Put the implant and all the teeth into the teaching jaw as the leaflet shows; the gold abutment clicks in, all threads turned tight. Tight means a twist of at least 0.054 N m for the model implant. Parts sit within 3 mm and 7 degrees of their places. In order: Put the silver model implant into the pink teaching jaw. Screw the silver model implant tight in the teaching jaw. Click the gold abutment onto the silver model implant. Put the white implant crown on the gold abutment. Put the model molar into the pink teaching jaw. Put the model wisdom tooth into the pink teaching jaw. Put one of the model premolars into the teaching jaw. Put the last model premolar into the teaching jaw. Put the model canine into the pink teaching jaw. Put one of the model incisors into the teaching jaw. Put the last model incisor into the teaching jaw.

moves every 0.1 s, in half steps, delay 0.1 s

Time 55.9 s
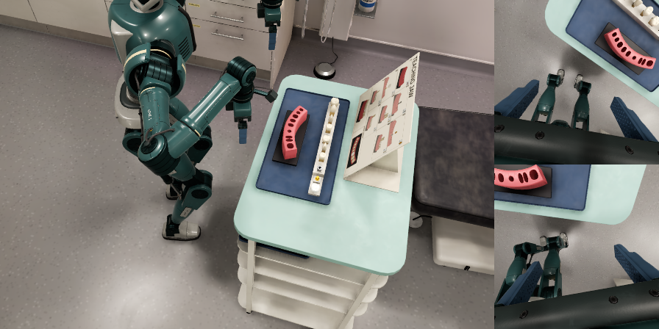C554 R500756471500600500508500400110e449726423 L524745563500600500509500400110e495700631

hold
B500499497
B500496489
B501492479
B501488468
B501484457
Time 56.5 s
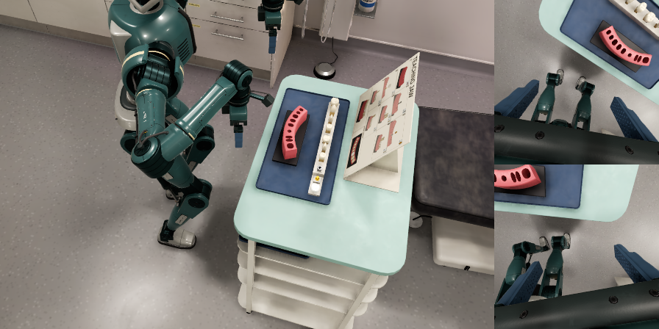C554 R497756466500600500504500400110e446726420 L525745557500600500505500400110e498700628

B501480447
B502477440
B502475433
B501473427
B501471422
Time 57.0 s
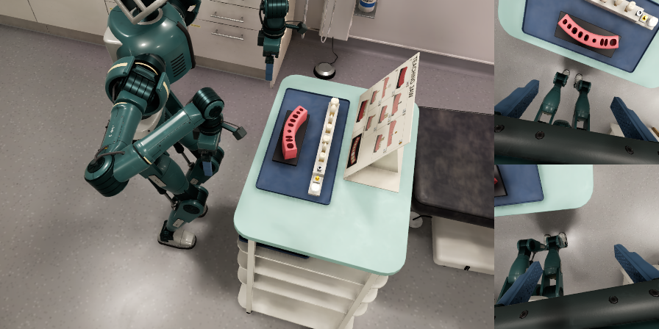C554 R477756440500600500483500401110e420726407 L524745523500600500483500401110e512700600

B501470420
B501470419
B501470419
B501471420
B501472424
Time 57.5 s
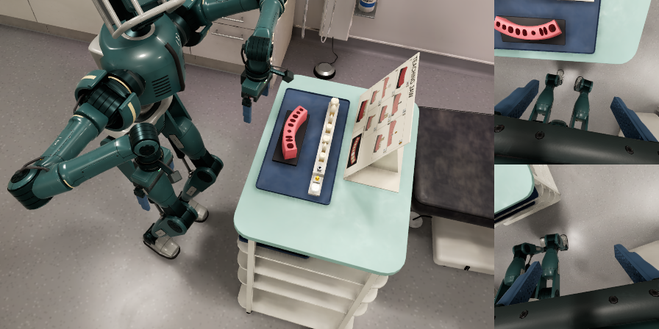C554 R441756412500600500455500411110e377726398 L510745478500600500455500411110e521700556

B501473428
B501476435
B501479442
B501482450
B502485460
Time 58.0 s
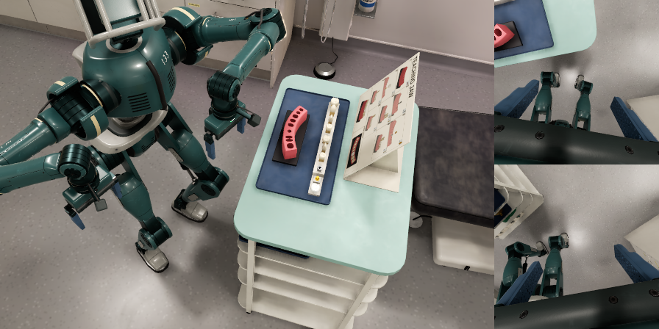C554 R407756398500600500434500425110e339726400 L489745445500600500435500424110e519700516

B501489470
B501493481
B500497491
hold
hold
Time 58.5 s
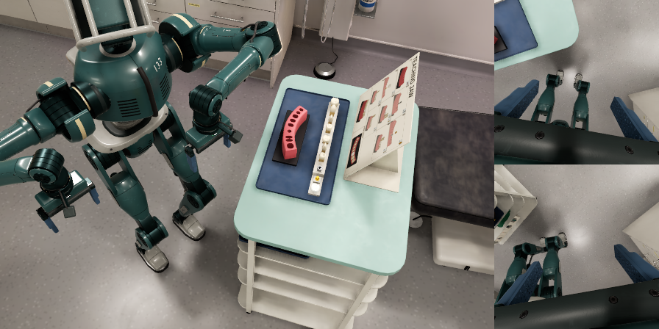C554 R395756396500600500428500430110e325726404 L481745435500600500429500430110e515700501

hold
hold
L519512508500486500460
L543526521500470500460
L565538532500456500460
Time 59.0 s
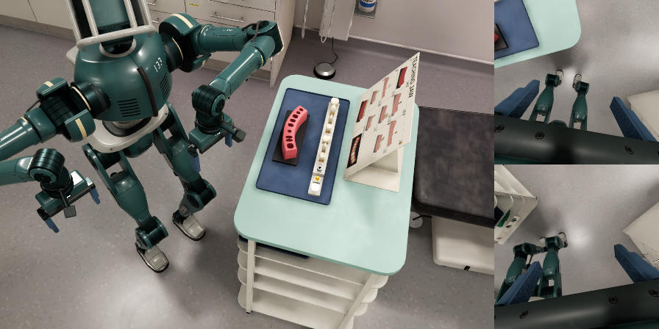C554 R395756396500600500429500430110e325726404 L482746436500600500431500427108e516700503

L580546536500446500460
L586550541500442500460
L590552542500438500460
L590554542500438500465e529520561
L589554541500440500500
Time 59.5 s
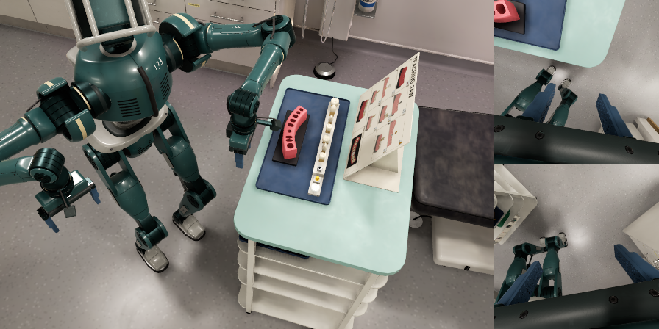C554 R395756396500600500429500430110e325726404 L505760447500600500479500402059e527706517

L587552542500440500500
L590552542500438500500
L590552542500438500500
L589552541501438498500
L589554541501440498500e509520539
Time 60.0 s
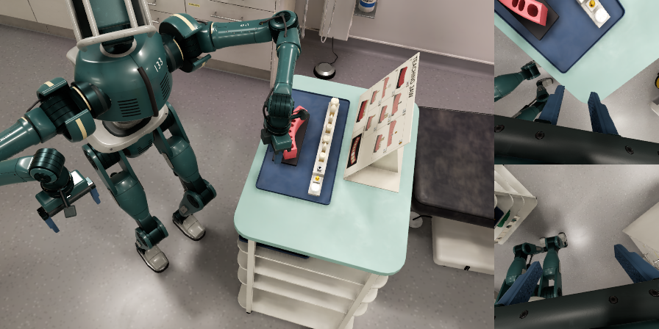C554 R395756396500600500429500430110e325726404 L529774458499600500535500406037e532713532

L589552541500440500500
L589552541500438500500
L590554542500438500500
L589554541501440498500
L586554541501440498500
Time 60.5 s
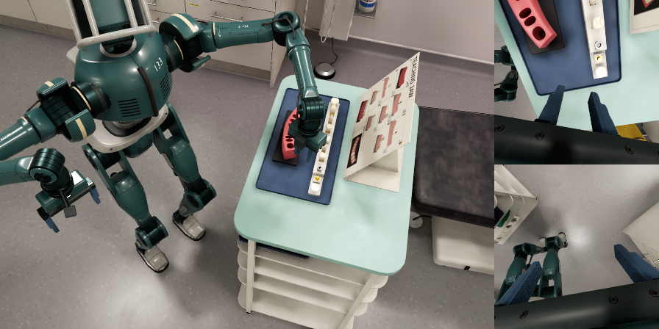C554 R395756396500600500429500430110e325726404 L553788470499600500580501440037e535720540

L572558535500444500500
L558564528498454499500
L537566515500474497500
L520564507e502522486
L509558502500500500500
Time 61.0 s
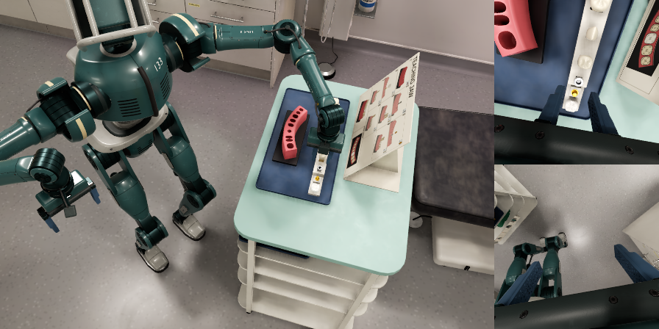C554 R395756396500600500429500430110e325726404 L568804477500600500597500475037e536728541

L502548501
L500528500
L500510500
hold
hold
L498510499498500499495
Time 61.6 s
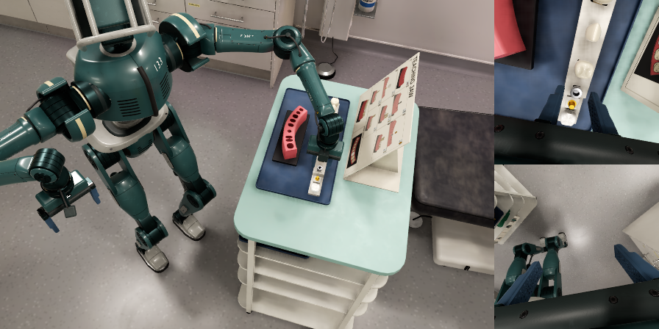C554 R395756396500600500429500430110e325726404 L569813477500600500597500475037e536732539

L497518497498500499463
L497516500
hold
hold
hold
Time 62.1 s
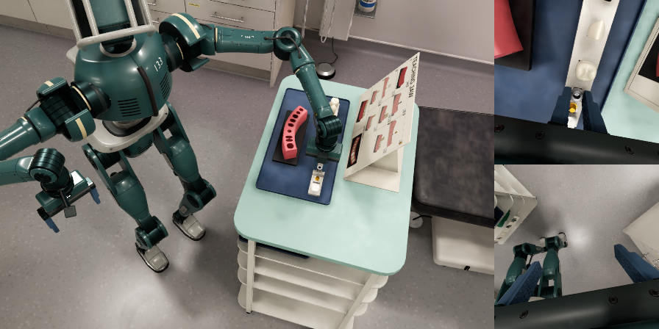C554 R395756396500600500429500430110e325726404 L569815477500600500597499475018e536733539

hold
L500474500
L500448500
L499424502
L495418509
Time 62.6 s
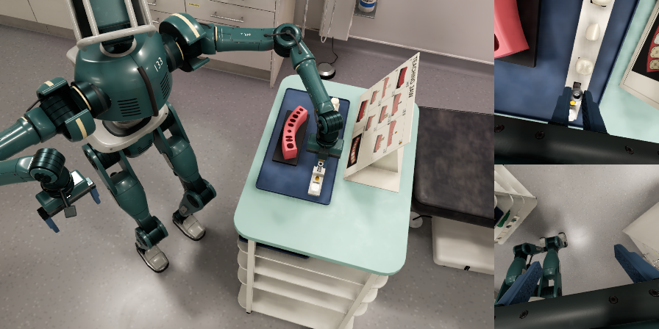C554 R395756396500600500429500430110e325726404 L569808477500600499597499475017e536731540

L478432532
L462456557
L451478574e487484586
L446492580
L441500581
